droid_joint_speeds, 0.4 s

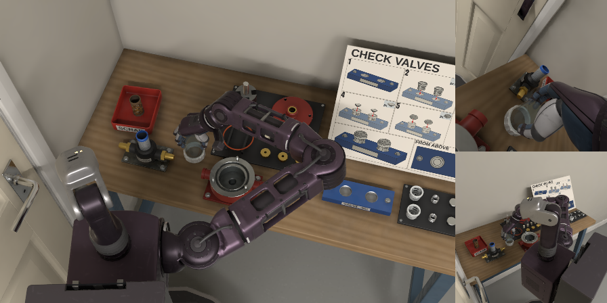R joints 108 63 -109 121 111 -50 -25, 411 -132 70, 0 0 -100, 26 97 0, 39, tips 13 16 104, 19 67 105, 3 68 105, -11 61 102, -23 63 92. Torso joints 541. Base. Camera -413 -265 1425, 51 3 -86, -2 -100 -4

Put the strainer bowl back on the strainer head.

[0.35, -0.13, 0.25, -0.21, 0.49, -0.45, -0.08, 0.70, -0.001, -0.005, 0.001, -0.001, 0.005, 0.001, 0.000, 0.000, 0.000, 0.000, 0.000, 0.000, 0.000, 0.000, 0.000, -0.001, 0.000, 0.000, 0.000]
